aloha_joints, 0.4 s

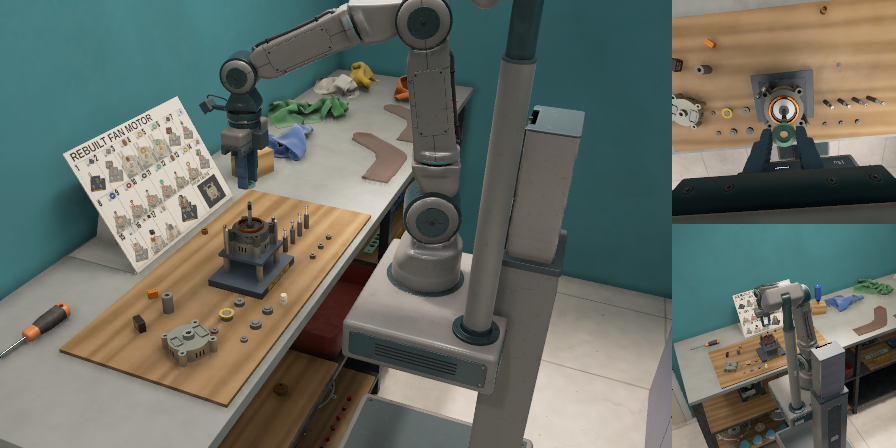R joints -14 2 1 114 0 65 16, 428 96 241, -1 0 -100, -3 -100 0, 28. Torso joints 452. Base. Camera -165 1176 827, 30 -82 -49, -93 -36 2
[-0.241, 0.034, 0.013, 1.983, 0.002, 1.134, 0.279, 0.26, 0.452, 0.000, 0.000, 0.000]

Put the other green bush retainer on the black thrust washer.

[-0.240, 0.073, 0.014, 2.054, 0.001, 1.026, 0.279, 0.22, 0.452, 0.000, 0.000, 0.000]
